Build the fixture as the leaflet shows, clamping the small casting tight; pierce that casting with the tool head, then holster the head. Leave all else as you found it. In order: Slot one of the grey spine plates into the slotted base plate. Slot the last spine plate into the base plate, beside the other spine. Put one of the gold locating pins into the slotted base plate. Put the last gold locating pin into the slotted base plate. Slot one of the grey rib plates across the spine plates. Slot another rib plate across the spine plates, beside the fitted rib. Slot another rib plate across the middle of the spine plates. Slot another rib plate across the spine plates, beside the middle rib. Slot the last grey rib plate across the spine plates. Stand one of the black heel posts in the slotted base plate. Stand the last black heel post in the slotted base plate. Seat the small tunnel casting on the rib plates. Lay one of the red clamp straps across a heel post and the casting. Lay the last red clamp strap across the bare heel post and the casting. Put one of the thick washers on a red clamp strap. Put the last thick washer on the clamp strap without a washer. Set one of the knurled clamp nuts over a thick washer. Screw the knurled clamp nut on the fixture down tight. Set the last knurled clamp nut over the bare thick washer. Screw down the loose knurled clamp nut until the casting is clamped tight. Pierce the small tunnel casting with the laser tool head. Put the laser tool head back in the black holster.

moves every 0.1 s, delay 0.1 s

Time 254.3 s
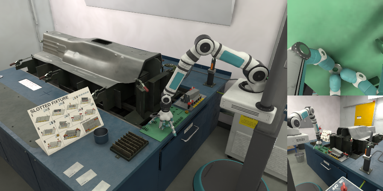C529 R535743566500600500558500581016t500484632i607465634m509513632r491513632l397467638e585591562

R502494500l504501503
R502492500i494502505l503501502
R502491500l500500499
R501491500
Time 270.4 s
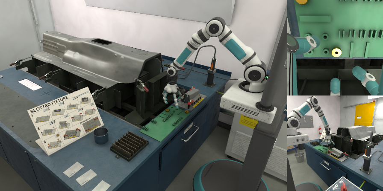C529 R550717612501600499400501503067t500451647i613463629m522531647r478531647l389464631e605571585

R501507500t500511500m497495500r503495500
Rt500511500m497495500r503495500
Rt500511500m498497500
Rt500508500m499499500r501499500
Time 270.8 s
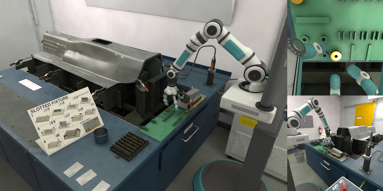C529 R550720612500600499400500504046t500465647i613463629m517523647r483523647l389464631e603574586

Rt500504498i499500501m497496498r503496498l500500499
Rt500502500i500500499m499499500r501499500l498500498
R501500500r500499500
R500503501501499500500t500505499i500501500m498498499r502498499l498499498
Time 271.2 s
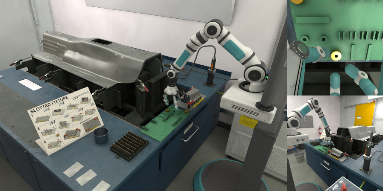C529 R550720612500600499400500504038t500471647i610464631m515521647r485521647l390465632e603574586

R497508503501497500500t500501500i502499498m500501500r500501500l497499497
R493516505500495501500t500501500i502499498m501501500r500501500l496499496
R490523506500493501500
R491525506500494500500i504499496
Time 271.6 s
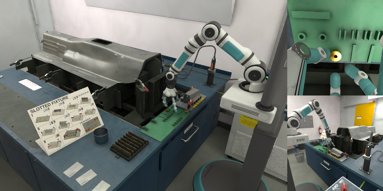C529 R547727614500600500400500497037t500473646i609464632m515521646r485521646l390465632e599580588

R495523504500496500500
R498519502
R500514501
R501509500
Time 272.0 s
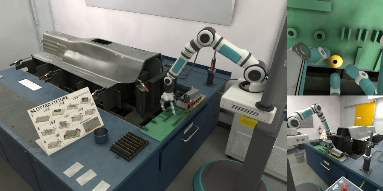C529 R545735615500600500400500493037t500473646i610464632m516522646r485521646l390465632e595587590

R502507500
R501503500
hold
hold
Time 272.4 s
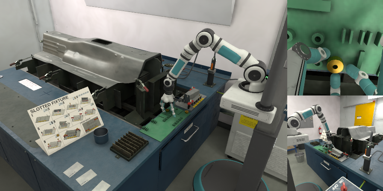C529 R545738615500600500400500493037t500473646i610464632m516522646r485521646l390465632e594589590

Rt500503500i503499497m498498500r501498500l497499497
Rt500504500m497496500r502496500
Rt500505500
Rt500505500m497496500r503496500
Rt500504500m497496500r503496500l498499498
Rt500505500m497496500
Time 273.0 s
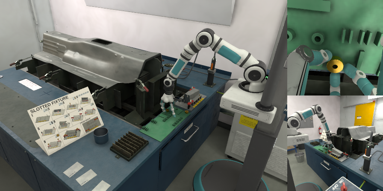C529 R545738615500600500400500493028t500479646i610464632m513518647r487518646l389464631e594589590

Rt500499500m497496500r500500499
Rt500503498i502499498m498497498r502497498
Rt500509495i499500500m496494496r505493496l501500501
Rt500512494i496501503m495493495r506492496l505501504
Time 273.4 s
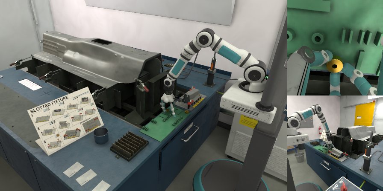C529 R545738615500600500400500493023t500480646i610464632m511515647r488516646l389464631e594589590

Ri494502505l507502506
Ri495502504l507502505
Ri497501502r505492496l506502505
Rl506502504
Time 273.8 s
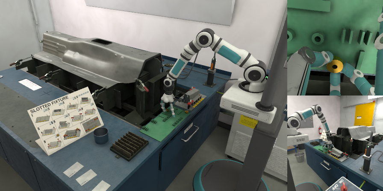C529 R545738615500600500400500493022t500481646i601467639m511515646r489516646l396466637e594589590

Rl506502504
R501496500t500511494i502499499m494493495r506491495l503501502
R501492500m494492495
R501485500t500512494
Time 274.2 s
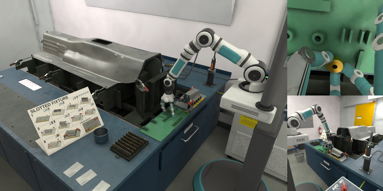C529 R545737615500600500400500493022t500481646i598468641m511515646r489516646l405469643e594589590

R502479500i501500499
R506475501500497500500
R512475504500492500500t500512493i499501501m493492494r506490494
R525477507500485500500t500513493i497501502m493491494r507489494
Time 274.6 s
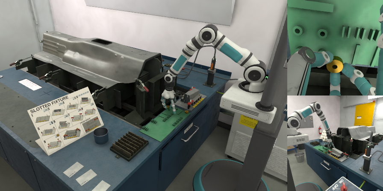C529 R547727616500600500401500488022t500481646i599468640m511515646r488516646l404469642e599580589

R538480510500477500500t500514492m493490493r507489493
R547481513500471500500i499500500
R550481514500469500500
R551481514501469499500i499500500
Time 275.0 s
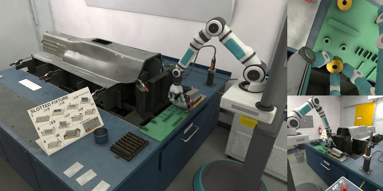C529 R566719621499600500413499451021t500481646i597469642m511514646r489515646l404468642e611569591

R550481514501469499500i496501502m492491494
R549481513500469499500
R546483512500471499500i496502502
R536490510500477499500
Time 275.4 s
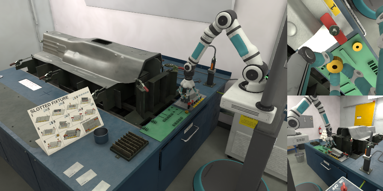C529 R584712626499600500439500420021t500481646i594469643m510515646r488515646l404468642e621562592

R523500506500486499500i497501501
R512509503500493499500i497501501
R505512501
R501510500
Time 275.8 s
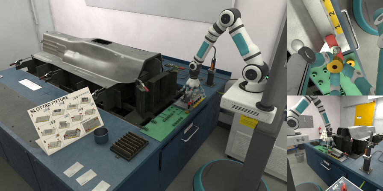C529 R593714629500600500456500410021t500481646i589471645m510515646r488515646l403468642e625561595

hold
hold
hold
R502503499501500502500
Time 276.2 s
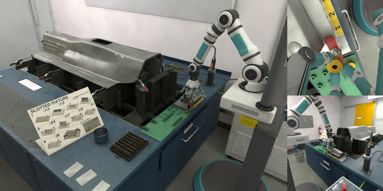C529 R592715629500600500455500410021t500481646i589471645m510515646r488515646l403468642e625562595

R502506499502499503500
R501507500
R501505500501500500500
R501503500
